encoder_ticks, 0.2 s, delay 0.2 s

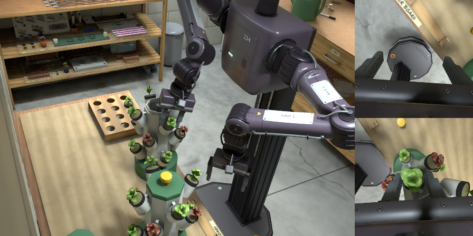R joints 126 -10 -117 92 -61 25 -58, 443 90 317, 18 -7 -98, 92 -35 19, 43. L joints 98 79 -115 130 -75 -10 3, 324 305 188, 0 0 -100, 69 -72 0, 110. Torso joints 844. Base. Camera 926 983 1138, -39 -68 -62, -89 44 8
3487,1929,716,3094,1353,2337,1393,43,3159,2948,739,3529,1190,1931,2086,110,844,0,0,2048

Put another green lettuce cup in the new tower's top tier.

3488,1932,716,3096,1353,2337,1392,55,3159,2948,739,3529,1190,1931,2086,110,844,0,0,2048
